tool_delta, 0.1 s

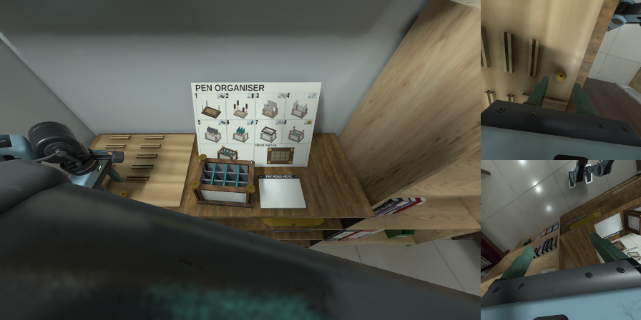R 366 182 56, 0 100 0, -97 0 26, 110. L -400 472 242, 0 100 -1, 1 -1 -100, 48. Base. Head 15 53. Camera 541, 0 80 60, 100 0 0

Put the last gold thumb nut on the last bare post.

R500500500 L500500509500500499500 B500500500
